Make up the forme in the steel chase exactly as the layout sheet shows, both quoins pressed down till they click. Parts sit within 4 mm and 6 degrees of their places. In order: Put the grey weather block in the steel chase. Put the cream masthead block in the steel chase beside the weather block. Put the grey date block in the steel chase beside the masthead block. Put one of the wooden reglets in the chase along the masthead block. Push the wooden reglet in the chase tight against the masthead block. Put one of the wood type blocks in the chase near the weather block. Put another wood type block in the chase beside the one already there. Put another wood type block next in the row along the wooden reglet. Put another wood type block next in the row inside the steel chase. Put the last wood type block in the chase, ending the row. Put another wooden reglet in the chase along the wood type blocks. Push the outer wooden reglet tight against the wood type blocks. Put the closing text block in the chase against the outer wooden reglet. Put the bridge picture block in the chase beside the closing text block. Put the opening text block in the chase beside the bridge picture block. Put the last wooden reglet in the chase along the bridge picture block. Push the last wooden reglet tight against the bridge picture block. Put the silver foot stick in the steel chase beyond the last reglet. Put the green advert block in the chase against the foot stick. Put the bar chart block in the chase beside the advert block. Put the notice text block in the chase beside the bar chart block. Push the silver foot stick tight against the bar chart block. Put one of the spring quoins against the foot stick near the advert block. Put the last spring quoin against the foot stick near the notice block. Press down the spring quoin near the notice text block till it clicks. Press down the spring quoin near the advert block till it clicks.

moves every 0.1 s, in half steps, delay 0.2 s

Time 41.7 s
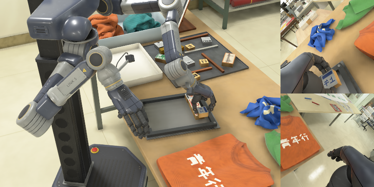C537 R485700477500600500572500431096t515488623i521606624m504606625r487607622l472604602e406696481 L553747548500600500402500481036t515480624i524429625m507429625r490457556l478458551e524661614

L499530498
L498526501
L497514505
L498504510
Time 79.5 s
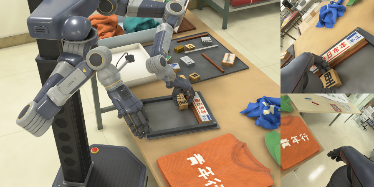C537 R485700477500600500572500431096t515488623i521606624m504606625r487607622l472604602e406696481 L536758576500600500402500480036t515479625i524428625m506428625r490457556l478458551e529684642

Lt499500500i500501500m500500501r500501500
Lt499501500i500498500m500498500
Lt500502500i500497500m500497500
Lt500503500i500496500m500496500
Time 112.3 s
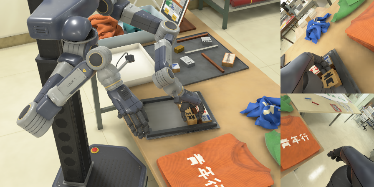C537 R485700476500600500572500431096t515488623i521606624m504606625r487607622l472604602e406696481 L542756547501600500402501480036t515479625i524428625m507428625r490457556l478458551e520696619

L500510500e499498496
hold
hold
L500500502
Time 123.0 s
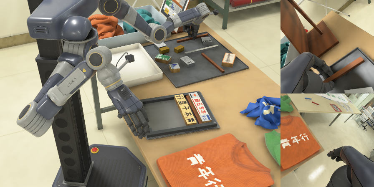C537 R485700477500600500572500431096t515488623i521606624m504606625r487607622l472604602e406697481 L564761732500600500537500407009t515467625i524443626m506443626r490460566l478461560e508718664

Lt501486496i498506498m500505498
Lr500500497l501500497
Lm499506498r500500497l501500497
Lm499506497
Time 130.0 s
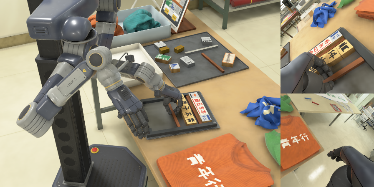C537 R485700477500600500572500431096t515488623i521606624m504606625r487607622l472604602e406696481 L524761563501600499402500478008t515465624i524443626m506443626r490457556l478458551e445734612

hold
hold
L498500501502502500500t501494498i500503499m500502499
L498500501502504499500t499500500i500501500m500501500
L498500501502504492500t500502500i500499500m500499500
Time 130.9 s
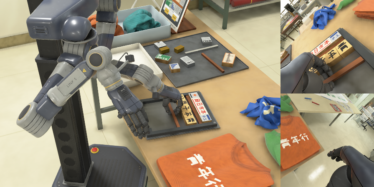C537 R485700477500600500572500431096t515488623i521606624m504606625r487607622l472604602e406696481 L524760563508600502402508481012t515468624i524441626m506441626r490457556l478458551e446736616

L496494501506500466500t500524499i500481500m500481500r500502506l500501504
L498494501506500466500r500501504l501502504e517512533
L498496501506500468500t500518499l501501504
L507500504506500475500t500514500r500500502l501501504
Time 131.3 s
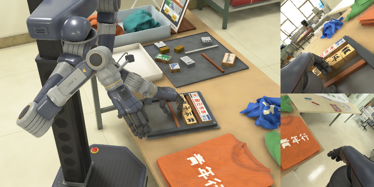C537 R485700477500600500572500431096t515488623i521606624m504606625r487607622l472604602e406696481 L525758563533594507408534481045t515483624i524423626m506423626r490460560l478460555e449739624

L517502506504500482500r500500502
L527504508502500490500r500500502
L533508510t500504501r500500502l500500501
L536508511t500501501r500500502
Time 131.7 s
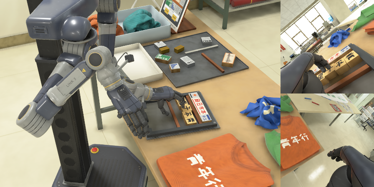C537 R485700477500600500572500431096t515488623i521606624m504606625r487607622l472604602e406696481 L527756564548587509414549483061t515495623i524419626m506419626r490460563l479461559e450740626

L534508512t500499501r500500502
L532508512t500497501
L530508511t500497501
L523508508t500497501
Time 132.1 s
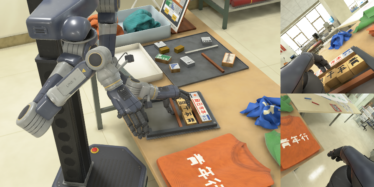C537 R485700477500600500572500431096t515488623i521606624m504606625r487607622l472604602e406697481 L534756565548587509414549483061t515495624i524419626m506419626r490460565l479461559e451740625

L517506508t500497500
L513506507t500498500
L509506504t500498500
L505504503t500499500
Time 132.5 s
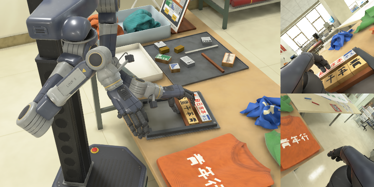C537 R485700477500600500572500431096t515488623i521606624m504606625r487607622l472604602e406696481 L538756566548587509415549483056t515490625i524419626m506419626r490460566l479461559e452740625

hold
Lt501498500
Lt501497500
hold
L497504503
L491506504t501496500
L487504501
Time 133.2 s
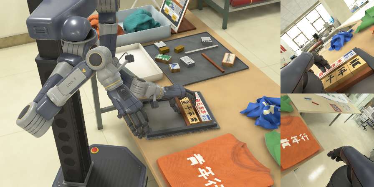C537 R485700477500600500572500431096t515488623i521606624m504606625r487607622l472604602e406696481 L539756566549587509415549483056t515490624i524419626m506419626r490460566l479461559e452740625

L486500499
L488484499499500504500t500502500
L493466502498500510500
L502448507496500526500t499501500
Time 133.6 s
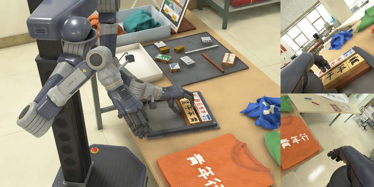C537 R485700477500600500572500431096t515488623i521606624m504606625r487607622l472604602e406696481 L536757566548587510415549483052t516485624i524419626m506419626r490460566l479461559e452740625

L512440519493498539500
L527446550489498545500
L543460584490496543500e520478451
L549478604492494533500
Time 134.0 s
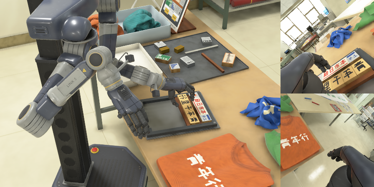C537 R485700476500600500572500431096t515488623i521606624m504606625r487607622l472604602e406696481 L537746568528596506406528480053t515487624i524419626m506419626r490460566l479461559e453736615

L548492610494494523500
L543498613496494518500
L538498614496494516500
L532500617496494516500e539492491
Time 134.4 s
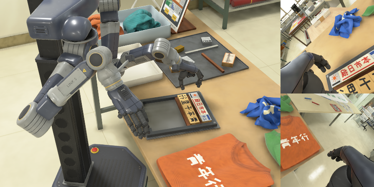C537 R485700477500600500572500431096t515488623i521606624m504606625r487607622l472604602e406696481 L547742591504600501403504475053t515487624i524419626m506419626r490460566l479461559e460734611

L525500619497492514500
L519498620497492512500
L512498620497494512500
L502500620498494510500
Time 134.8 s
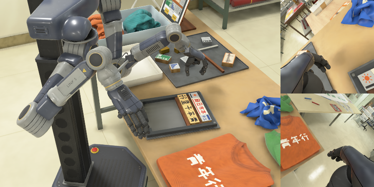C537 R485700476500600500572500431096t515488623i521606624m504606625r487607622l472604602e406697481 L553742617492600497405491470053t515487624i524419626m506419626r490460566l479461559e470732610

L494500620499494506500
L482500619499494504500e533498518
L472500617500492502500e528498521
L460498614500492500500e522504530
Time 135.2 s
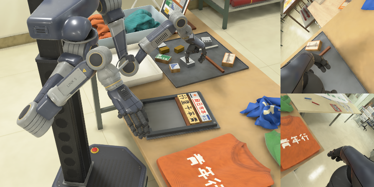C537 R485700477500600500572500431096t515488623i521606624m504606625r487607622l472604602e406697481 L554742643485599495407485467053t515487624i524419626m506419626r490460566l479461559e480731614

L451500610500494498500e514510534
L442500605501496494500e506512534
L435500602503496495500e502512535
L431500599504494493500e504512536
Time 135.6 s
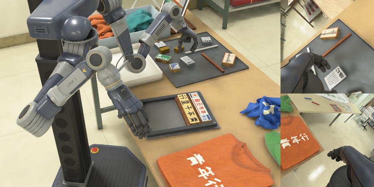C537 R485700477500600500572500431096t515488623i521606624m504606625r487607622l472604602e406697481 L545742668487599494409485462053t515487624i524419626m506419626r490460566l479461559e483733621

L431500599504494491500
L431500599506494491500
L431502599506494491500
L435508591504496491500
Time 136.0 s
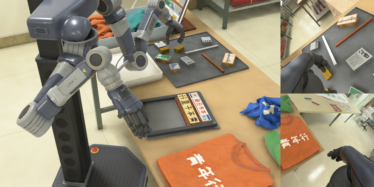C537 R485700477500600500572500431096t515488623i521606624m504606625r487607622l472604602e406697481 L530742690493600496410492458053t515487624i524419626m506419626r490460566l479461559e485735630

L444516579504496491500
L466524547
L488528518502498499500e482506496
L497520503
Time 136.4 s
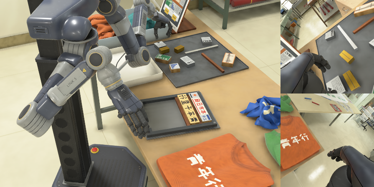C537 R485700477500600500572500431096t515488623i521606624m504606625r487607622l472604602e406697481 L517744708500600499411499455053t515487624i524419626m506419626r490460566l479461559e486736638

hold
hold
hold
hold
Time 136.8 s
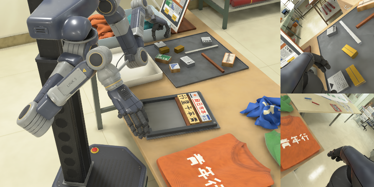C537 R485700477500600500572500431096t515488623i521606624m504606625r487607622l472604602e406697481 L517748709500600500411500455053t515487624i524419626m506419626r490460566l479461559e485736637

hold
hold
L499500498
hold
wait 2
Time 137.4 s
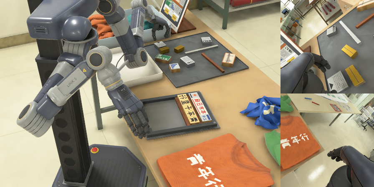C537 R485700477500600500572500431096t515488623i521606624m504606625r487607622l472604602e406697481 L517748709500600500411500455053t515487624i524419626m506419626r490460566l479461559e484737636

L497514503t500505500i500495500m500495500
L497528503
L498540501t500505500
L498542501
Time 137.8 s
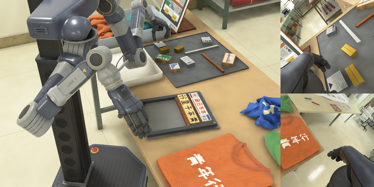C537 R485700477500600500572500431096t515488623i521606624m504606625r487607622l472604602e406697481 L517751709500600500411500454060t515490624i524416626m506415626r490460566l479461559e481737635

L498536501e474506490
L498524501
L500512500
hold
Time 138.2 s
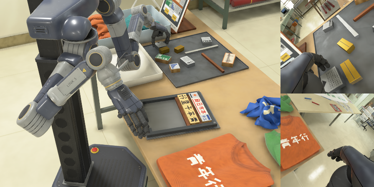C537 R485700477500600500572500431096t515488623i521606624m504606625r487607622l472604602e406697481 L517759709500600500411500455063t515492624i524414626m506414626r490460566l479461559e475739633

L498500501
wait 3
Lt500495500i500504500m500505500
hold
Lt500495500i500504500m500505500
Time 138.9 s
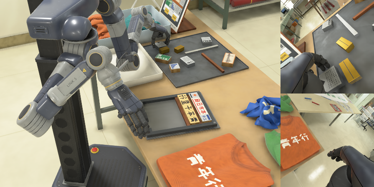C537 R485700477500600500572500431096t515488623i521606624m504606625r487607622l472604602e406697481 L517759709500600500411500455063t515492624i524414626m506414626r490460566l479461559e475739633

Lt500496500i500505500m500506500
Lt500496500i500505500m500506500
Lt500496500i500505500m500506500
Lt500496500i500506500m500501500
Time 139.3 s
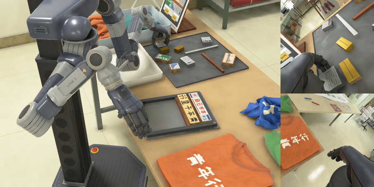C537 R485700477500600500572500431096t515488623i521606624m504606625r487607622l472604602e406697481 L517759709500600500411500455051t515486624i524420626m506421626r490460566l479461559e475739633

Lt500499500i500501500m500502499
Lt501495499i499503499m500504498r500500499l500500499
Lt501490499i499505499m500506498r500500497l500500498
Lt501488499i499506499m500507499l501500497
Lm500506499r500500497
Lt501488498i500506499m500507498r500500497l501499497
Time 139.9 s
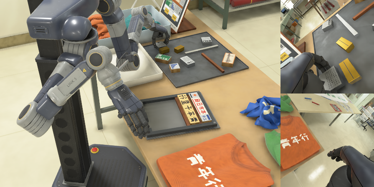C537 R485700477500600500572500431096t515488623i521606624m504606625r487607622l472604602e406697481 L517759709500600500411500455046t515485624i524424625m506424625r490460564l479461558e475739633

Lm500507498
Lr500500497l500500498
Lr500500497l500500498
hold
L498490500
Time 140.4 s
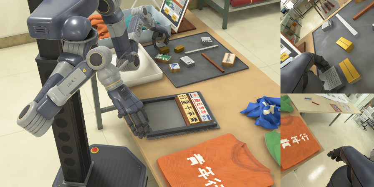C537 R485700477500600500572500431096t515488623i521606624m504606625r487607622l472604602e406697481 L517759709500600500411500455046t515485624i524424625m506424625r491460560l479461554e475739633

L498474501t500488499r499499498l500499498
L503448495499498498500
L512418482499494498500
L531420458500488500500r500498499l500499499
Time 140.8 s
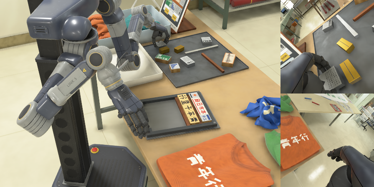C537 R485700477500600500572500431096t515488623i521606624m504606625r487607622l472604602e406697481 L517756709500600500411500454046t515485624i524424625m506424625r490459557l479460552e478738634

L554450429500480500500e501490453
L569478410500476500500e471494433
L572490404500474500500e464494434
L570496404500474500500e471488440
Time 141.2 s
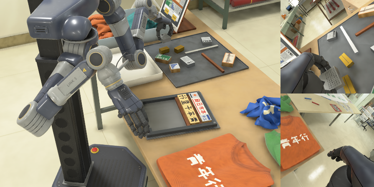C537 R486700477500600500572500431096t515488623i521606624m504606625r487607622l472604602e406696481 L526742697501600500417500444046t515485625i524424625m506424625r490457556l478459551e480736626

L569498401498474500500
L565498398498472500500
L558498395500470500500
L550496393500468500500
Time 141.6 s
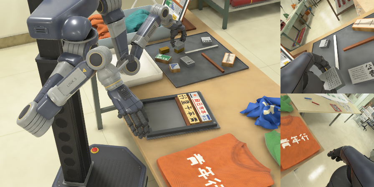C537 R485700477500600500572500431096t515488623i521606624m504606625r487607622l472604602e406697481 L542742675500600500430500429046t515485625i524424625m506424625r490457556l478459551e475732613

L541496389498468500500
L529498386498468500500
L517498385500466500500
L501496383500466500500e493464453
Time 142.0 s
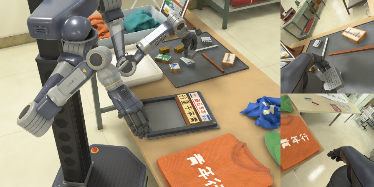C537 R485700476500600500572500431096t515488623i521606624m504606625r487607622l472604602e406697481 L553742650500600500449500414046t515485625i524424625m506424625r490457556l478459551e473726602

L485496383498466500500e486464456
L467496387498466500500e480468462
L451498394500468502500e472470464
L438498399500470502500e458454451
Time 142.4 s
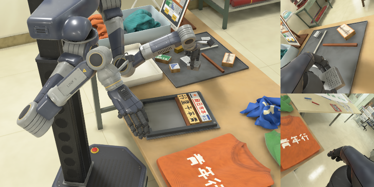C537 R485700476500600500572500431096t515488623i521606624m504606625r487607622l472604602e406696481 L552742623501600500473500404046t515485625i524424625m506424625r490457556l478459551e470719593

L431498403498470500500e445432437
L426498404498472500500e441416438
L424498404498472501500e447406446
L427500409500472502500e459406455
